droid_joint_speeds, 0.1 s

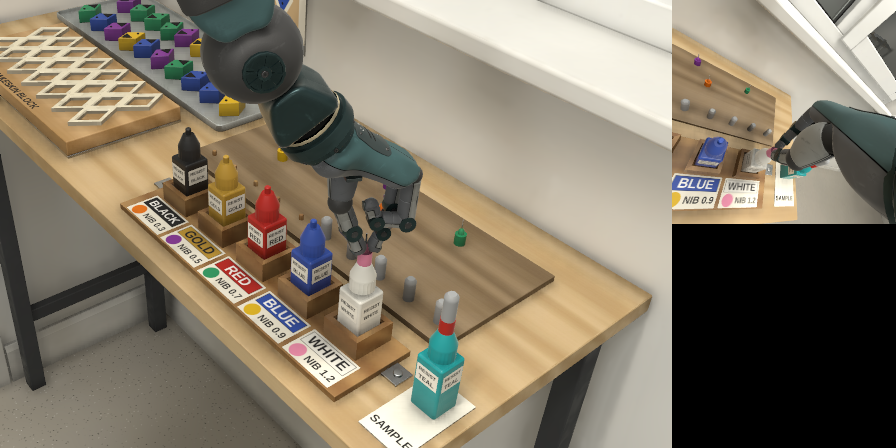R joints 15 45 113 -15 1, 596 -123 132, 0 1 -100, 96 -27 0, 0, tips 15 39 124, 16 55 126, 7 44 72. Torso joints 757. Camera 206 -633 606, 46 67 -58, 84 -53 6

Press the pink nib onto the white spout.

[0.00, 0.06, 0.00, -0.06, 0.00, 1.00, 0.000, 0.000, 0.000, -0.001, 0.014, 0.001, 0.000, 0.000, -0.011, -0.001]
